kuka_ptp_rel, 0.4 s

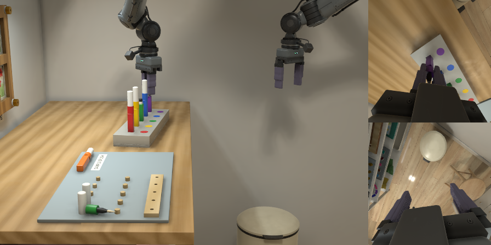R joints -58 12 -3 122 -8 -64 29, 81 -250 139, 0 0 -100, -17 -99 0, 94. L joints 39 10 -65 56 -64 -46 10, 452 68 111, 0 0 -100, -98 21 0, 19. Torso joints 696. Base. Camera -761 1309 437, 63 -74 -25, -76 -65 0

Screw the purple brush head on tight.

L: PTP_REL {A1 6.68, A2 0.76, A3 -14.36, A4 0.87, A5 1.25, A6 10.35, A7 -37.69}
L: GRIP(12.6)
